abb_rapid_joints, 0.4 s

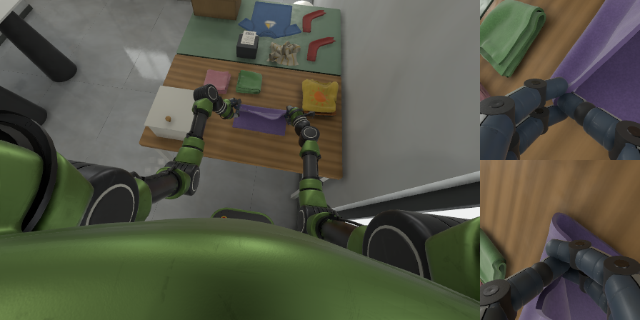R joints -1 4 80 82 -22 87, 673 -148 67, 64 17 -75, -65 -39 -65, 0, tips 0 0 142, 12 -3 143, -12 5 147. L joints -1 16 79 34 -90 12, 664 110 87, 68 -32 -66, -72 -49 -50, 0, tips 0 6 144, 12 -2 147, -12 2 146. Torso joints 672. Base. Camera 89 8 871, 35 5 -93, 15 -99 0
T_ROB_R: MoveAbsJ [-0.9,4.2,79.7,81.9,-21.9,87.0], vmax, fine, tool0;
T_ROB_R: g_MoveTo 0.0;
T_ROB_R: Set_thumb [0.0,0.2,142.3];
T_ROB_R: Set_index [11.5,-2.7,143.5];
T_ROB_R: Set_middle [-11.5,5.5,147.3];
T_ROB_L: MoveAbsJ [-0.5,15.7,78.7,34.0,-90.0,12.2], vmax, fine, tool0;
T_ROB_L: g_MoveTo 0.0;
T_ROB_L: Set_thumb [0.0,6.3,144.4];
T_ROB_L: Set_index [11.5,-2.2,146.7];
T_ROB_L: Set_middle [-11.5,1.6,145.6];
Set_torso [671.8];
Set_base [0.0,0.0,0.0];

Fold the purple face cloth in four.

T_ROB_R: MoveAbsJ [-1.1,1.9,81.0,82.1,-21.7,86.6], vmax, fine, tool0;
T_ROB_R: Set_thumb [0.0,24.3,124.8];
T_ROB_R: Set_index [11.5,-19.8,132.8];
T_ROB_R: Set_middle [-11.5,-21.0,131.9];
T_ROB_L: MoveAbsJ [-0.7,12.2,80.5,33.5,-89.7,12.1], vmax, fine, tool0;
T_ROB_L: g_MoveTo 0.5;
T_ROB_L: Set_thumb [0.0,-23.1,124.8];
T_ROB_L: Set_index [11.5,23.1,131.9];
T_ROB_L: Set_middle [-11.5,24.2,130.9];
